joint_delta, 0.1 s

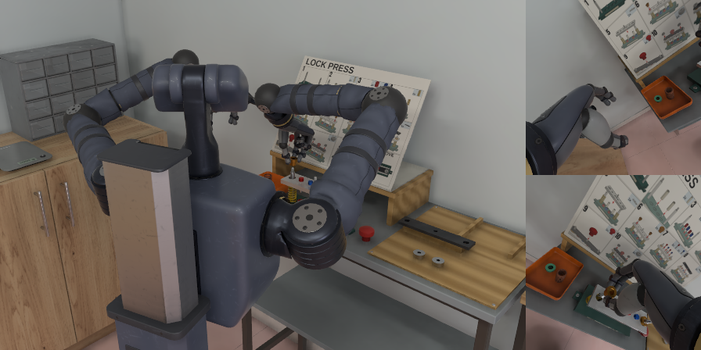R joints 119 9 -101 95 -98 89 -79, 529 26 954, 0 0 -100, 95 -30 0, 16, tips 17 30 124, 24 62 125, 6 61 125, -10 43 56, -22 42 51. L joints 104 58 -78 98 86 -78 24, 573 274 1001, 0 0 -100, -96 29 0, 73, tips 15 -3 124, 24 -91 126, 6 -91 125, -10 -40 66, -22 -39 59. Torso joints 525. Base. Camera -777 -562 1561, 81 42 -42, 46 -89 -1

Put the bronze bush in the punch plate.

R499500500502499500502485t502519494i498491497m500491496r500500500l501499501 L500500500500500500500501t500500500i500500500m500500500r500500500l500500500 B500500500
